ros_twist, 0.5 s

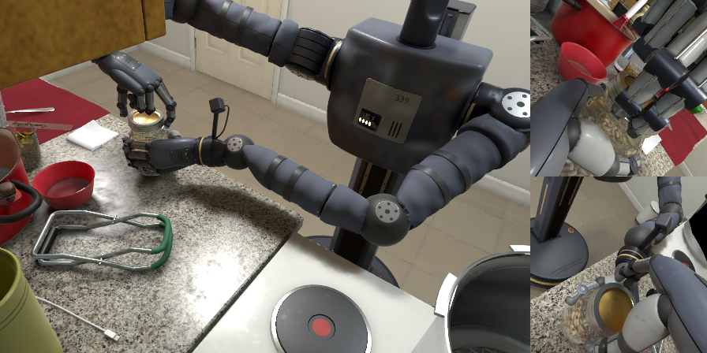R 440 -395 136, 0 0 -100, -42 91 0, 80, tips 15 -1 125, 24 94 126, 6 94 126, -10 40 66, -21 39 60. L 437 -416 70, -20 -96 -21, -98 21 -1, 60, tips 17 -9 124, 21 -86 125, 4 -82 125, -13 -86 122, -28 -95 107. Camera 887 158 559, -67 -38 -64, -56 83 9

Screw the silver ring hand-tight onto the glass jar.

right_twist: {linear: {x: 0.004, y: 0.001, z: -0.001}, angular: {x: 0.00, y: 0.00, z: 0.00}}
right_gripper: {position: 0.054}
right_thumb: {thumb_x: 0.000, thumb_y: 0.024, thumb_z: 0.000}
right_index: {index_x: 0.000, index_y: -0.019, index_z: 0.000}
right_middle: {middle_x: 0.000, middle_y: -0.018, middle_z: -0.001}
right_ring: {ring_x: 0.000, ring_y: 0.000, ring_z: 0.000}
right_little: {little_x: 0.000, little_y: 0.000, little_z: 0.000}
left_twist: {linear: {x: 0.000, y: 0.000, z: 0.000}, angular: {x: 0.00, y: 0.00, z: 0.00}}
left_gripper: {position: 0.044}
left_thumb: {thumb_x: -0.002, thumb_y: -0.001, thumb_z: 0.000}
left_index: {index_x: 0.000, index_y: 0.000, index_z: 0.000}
left_middle: {middle_x: 0.000, middle_y: 0.000, middle_z: 0.000}
left_ring: {ring_x: 0.000, ring_y: 0.000, ring_z: 0.000}
left_little: {little_x: 0.002, little_y: 0.002, little_z: 0.001}
